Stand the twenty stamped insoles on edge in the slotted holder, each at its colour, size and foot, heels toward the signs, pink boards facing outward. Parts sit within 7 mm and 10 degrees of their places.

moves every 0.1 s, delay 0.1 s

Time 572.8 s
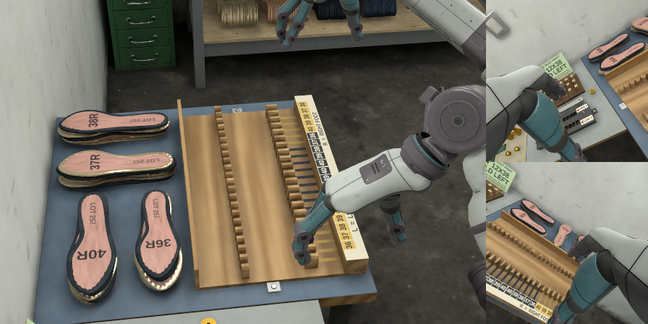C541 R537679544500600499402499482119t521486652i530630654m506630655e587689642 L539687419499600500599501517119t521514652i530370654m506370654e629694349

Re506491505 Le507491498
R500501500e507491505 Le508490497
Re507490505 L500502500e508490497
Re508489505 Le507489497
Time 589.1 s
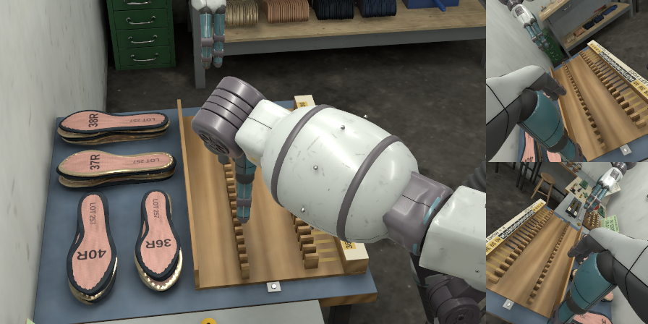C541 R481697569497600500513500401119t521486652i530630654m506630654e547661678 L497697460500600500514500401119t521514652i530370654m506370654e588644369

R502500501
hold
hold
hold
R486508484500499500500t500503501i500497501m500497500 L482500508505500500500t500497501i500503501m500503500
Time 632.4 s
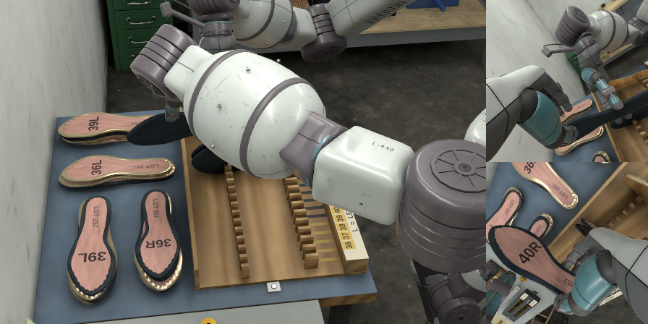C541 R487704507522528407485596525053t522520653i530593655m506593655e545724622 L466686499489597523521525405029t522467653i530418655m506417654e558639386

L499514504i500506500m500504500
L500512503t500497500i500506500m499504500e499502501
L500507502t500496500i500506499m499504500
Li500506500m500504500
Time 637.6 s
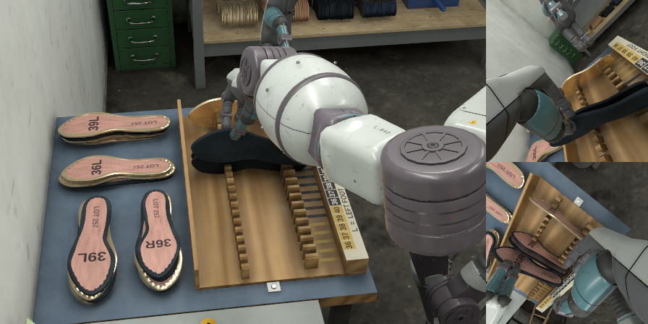C541 R518703557513526404487596525064t522516653i530600655m506600654e589712674 L495716520473596502518507402003t522457653i531434655m506432654e553637390

L501512500
L500514500
L499514499
L500513499
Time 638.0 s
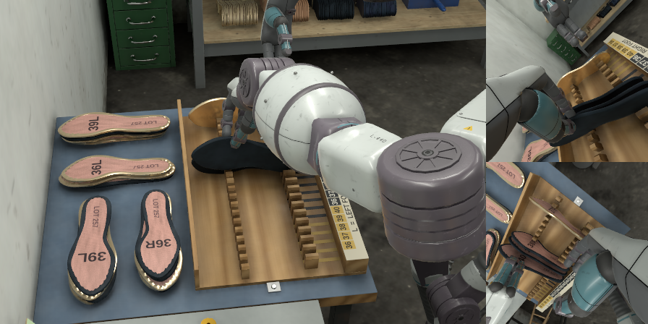C541 R518703557513526404487596525064t522516653i530600655m506600654e589712674 L495721520473596503516507402003t522457653i531434655m506432654e553640391

L500507500
hold
hold
hold
hold
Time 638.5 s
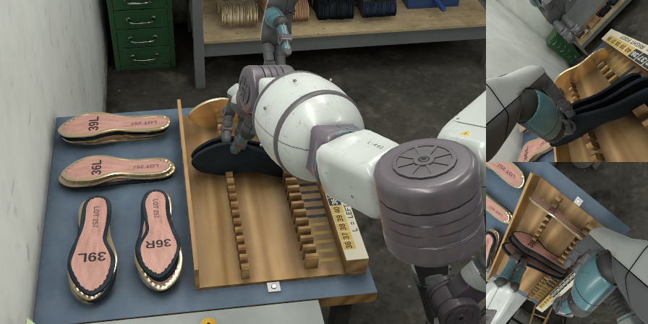C541 R518703557513526404487596525064t522516653i530600655m506600654e589712674 L495724520473596503516507402003t522457653i531434655m506432654e553642391

hold
L500500499
R500500499 L499500499
hold
Lt505484495i498514495m500503499
hold
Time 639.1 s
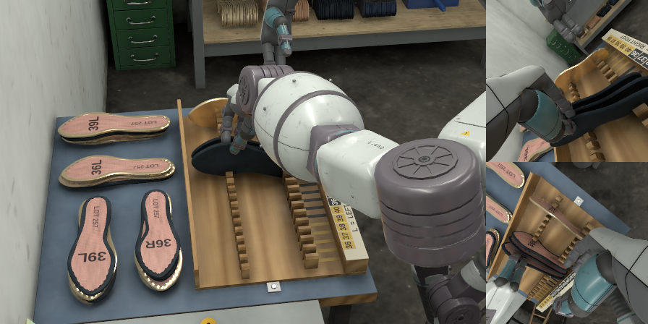C541 R518703557513526404487596525064t522516653i530600655m506600654e589713674 L495724519473596503516507402003t522457653i531434655m506432654e553642391

hold
Lt502492498i500507497m500502499
R500500500500501500500 Lt500499500i501500500m500500499
Lt500501500i501499500m500499500
Lm500499500
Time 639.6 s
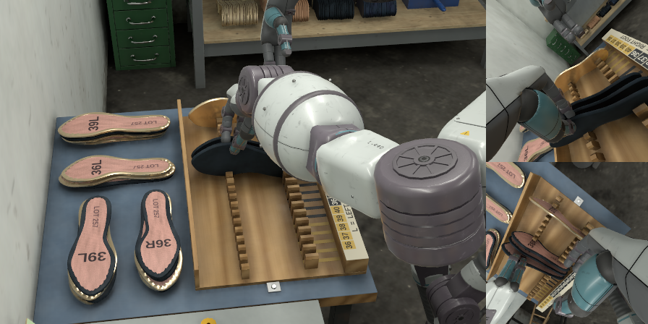C541 R518703557513526404487596525064t522516653i530600655m506600654e589713674 L495724519473596503516507402004t521458653i530434655m506432654e553642391

Li500499499m500499500
R498501499500499501500 Lt501500500m500498500
R490502490503494504500 Lt501504499i500494499m500495500
R482503481507490508500 L500498500t500509499i500486500m500491500
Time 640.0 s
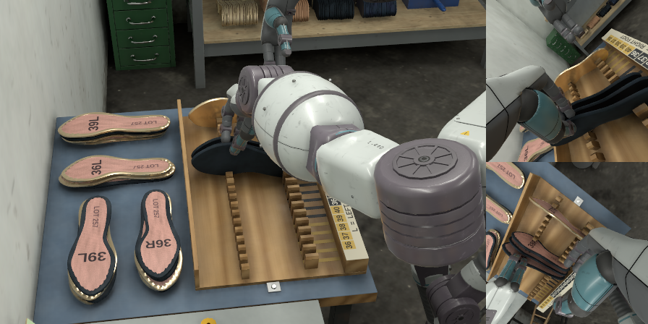C541 R518703557513526404487596525064t522516653i530600655m506600654e589713674 L495724519473596503516507402007t521459653i530432655m506430654e553642391

R477504475509487511500e453503477 L499484499t500511500i500485500m500489501e501487499
R476505474510487511500 L498470496500499499500t500511500i500487500m500488500e504479496
R477504474509487511500 L495464483502495498500t500506500m500492500e516479485
R478504475509488512500 L492469467504490495500t500501500e528486475
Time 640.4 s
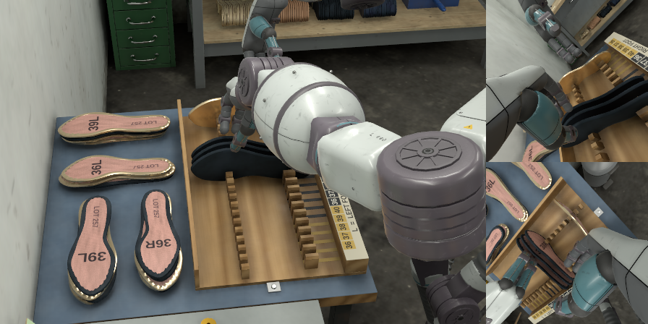C541 R510705547524539411470590531064t522516653i530600655m506600654e572714665 L494717519474596503517507402032t522470653i530417654m506418654e554637390

R479505474509488512500 L489478452506486493500e537493470
R478504473509488512500 L486484446506484493500e540497470
R478505474509488512500 L485489444506483492500e541500471
R478505475509488512500 L485489444506482492500e539500475
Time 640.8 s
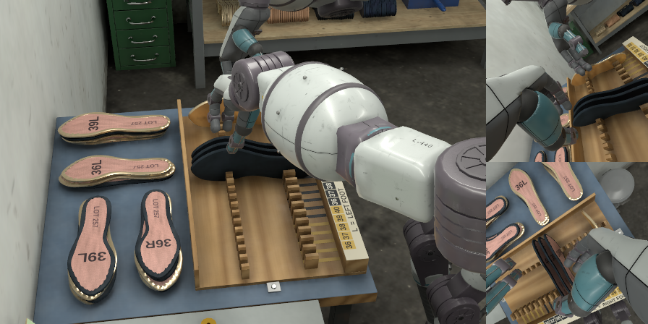C541 R502708537532554422449579534064t522516653i530600655m506600654e556713654 L491707502481598506535512407037t522471653i530414654m506414654e568634380

R478504475509488511500 L486488445506482492500e538501478
R478504474509488511500 L486488445506483492500e536501481
R478504474509488512500 L486488445507483493500e534500484
R479506474509487512500 L486491444506483493500e531501486
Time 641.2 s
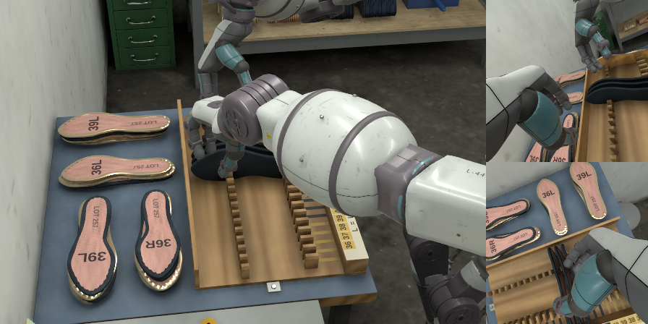C541 R493710527535568436431565532064t522516653i530600655m506600654e543710642 L486702479490599512558515420037t522471653i530414654m506414654e584634371

R479505474509487512500 L486490444506483492500e530501487
R479505474509488512500 L487489448506484493500e524500491
R480505474509488512500 L491492467504490496500
R480506474508488511500 L497498487501496498500
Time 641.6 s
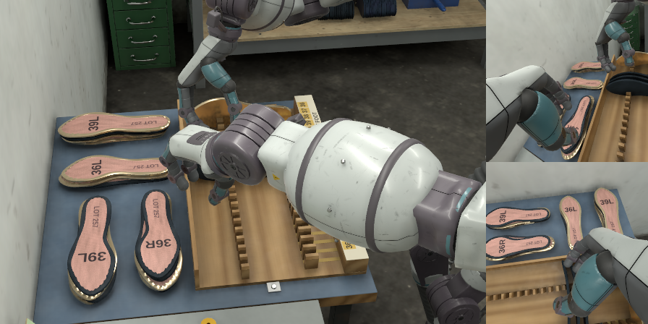C541 R484713516533581452416548525064t522516653i530600655m506600654e532706632 L481698456496598520577515438037t522471653i530414654m506414654e596634366

R479505474508488512500
R479506474508488512500
R480506474509487512500
R481506474509487512500e484485479
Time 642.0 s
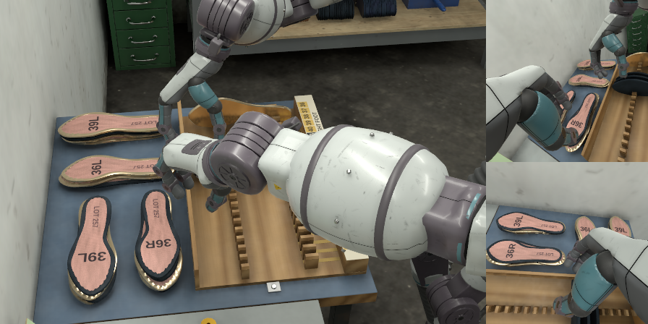C541 R476716506526591468406531513064t522516653i530600655m506600654e524701621 L481697453498598521579515441037t522471653i530414654m506414654e597634365

R481506473508487512500e485485479
R481506474508488512500
R481507474508488511500
R480507474508488511500
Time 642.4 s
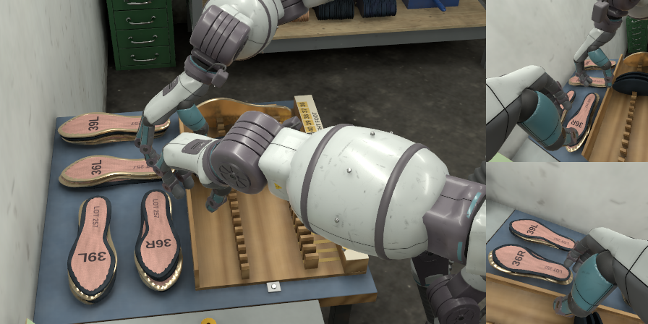C541 R468718495514598484401514498064t522516653i530600655m506600654e518695612 L481697453497598521579515441037t522471653i530414654m506414654e597634365

R481511474508487512500
R483518476508488511500
R489528484505492508500e499502489
R495533492502496504500e504509497
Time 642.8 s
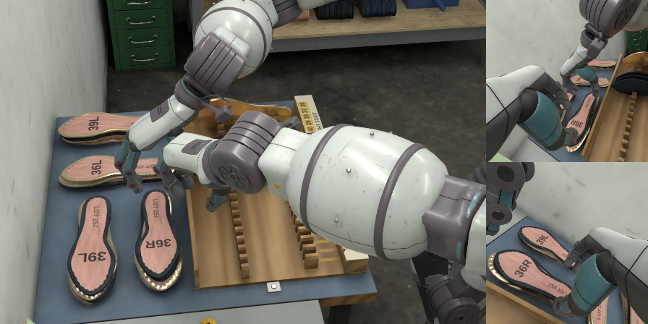C541 R459723485500600498402500481064t522516653i530600655m506600654e514692603 L481697453497598521579515441037t522471653i530414654m506414654e597634365

R499524499
R500510500
hold
hold
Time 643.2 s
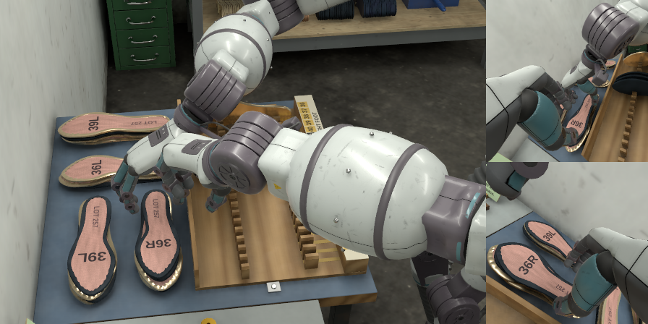C541 R458732483497600500403497477064t522516653i530600655m506600654e515694601 L481697453497598521579515441037t522471653i530414654m506414654e597634365

hold
hold
Rt500503500i500496500m500497500
R500500501t500505500i500495500m500495500
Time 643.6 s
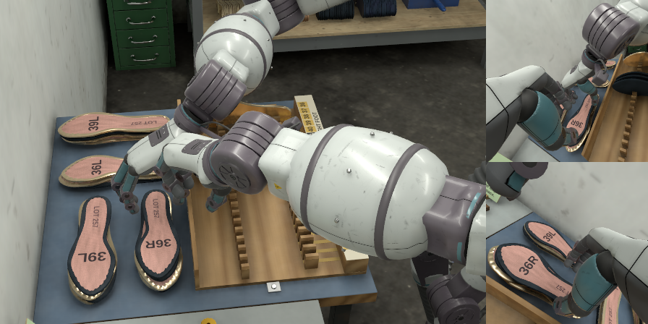C541 R458732483497600499403496477063t522516653i530600655m506600654e515695602 L481697453497598521579515441037t522471653i530414654m506414654e597634365

Ri500495500m500495500
Rt500504500i500495500m500495500
Rt500504500i500495500m500495500
Ri500495500m500495500
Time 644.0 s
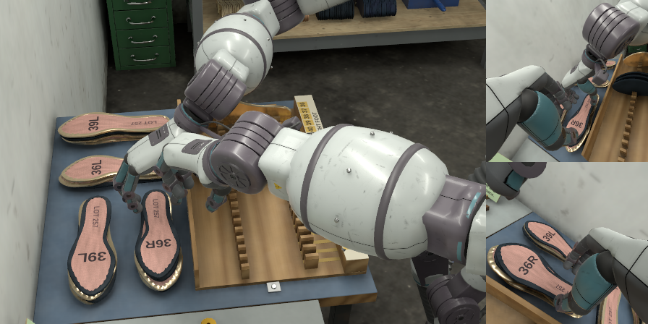C541 R458732483497600499403496477052t522521653i530593655m506593654e515695602 L481697453497598521579515441037t522471653i530414654m506414654e597634365

Rt500504500i500495500m500495500
Rt499504500i500495500m500495500
Rt499504500i500495500m500495500
Rt500504500i500495500m500495500
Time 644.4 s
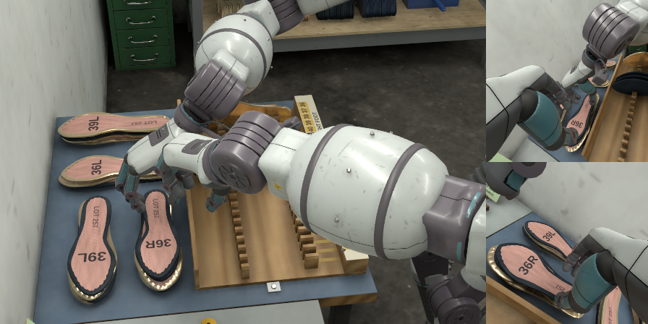C541 R458732483497600499403497477041t521526653i530587655m506587654e515695602 L481697453497598521579515441037t522471653i530414654m506414654e597634365

Rt500505500i500495500m500495500
Rt500505500i500495500m500495500
Rt500505500i500495500m500495500
R500498500t500505500i500495500m500495500
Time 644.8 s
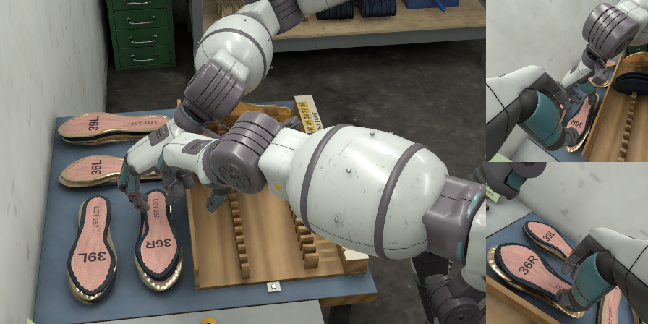C541 R458732483497600499403497477029t521531653i530580655m506580654e515695602 L481697453497598521579515441037t522471653i530414654m506414654e597634365

R500488500t500505500i500495500m500495500
R500475500t500505500i500494500m500495500
R500460500499500500500t500505500i500494500m500495500e491483500
R501454502498502499500t500505500i500494500m500495500e490481501
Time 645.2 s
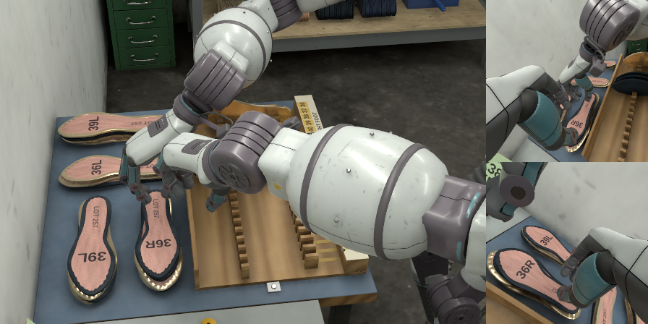C541 R458725483497600499403496477016t522537653i530574655m506574655e514693602 L481697453497598521579515441037t522471653i530414654m506414654e597634365

R503458507493505496500t500505500i500494500m500495500e496489507
R506471512488509494500t500505500i500494500m500495500e504501513
R508481515486510493500t500505500i500495500m500495500
R509487515485511492500t500505500m500496500
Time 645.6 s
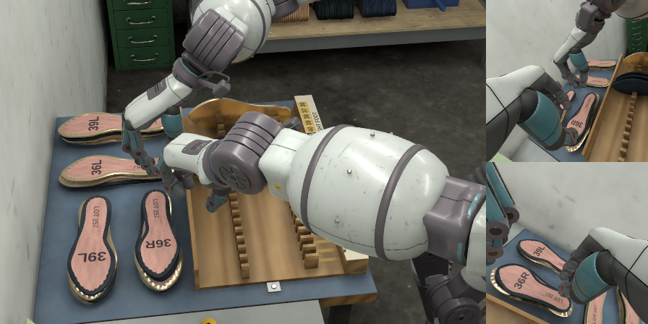C541 R460710486502599487401500486004t522543653i530567655m506568655e512689604 L481697453497598521579515441037t522471653i530414654m506414654e597634365

R508491514485511492500t500505500
R508493513486511493500t499506500
R508494514486511493500t500503499i500498499m500499499
R509494514486511492500t501509497i500494498m500497499
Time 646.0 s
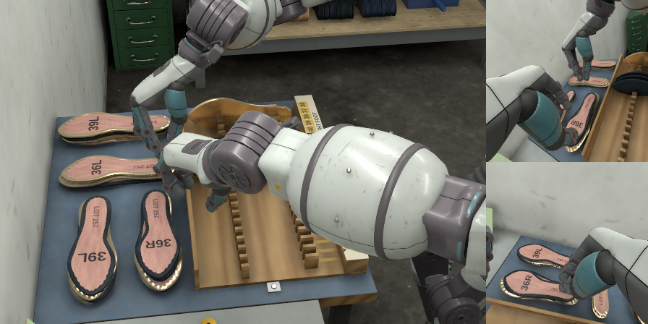C541 R463706491509594466400510501000t521549654i530565655m506565655e518695612 L481697453497598521579515441037t522471653i530414654m506414654e597634365

R509493515486511492500t501507497
R509494515486511491500t500503499i500497499m500499500e515515516
R509495514487510491500
R510495514488510490500m500501500
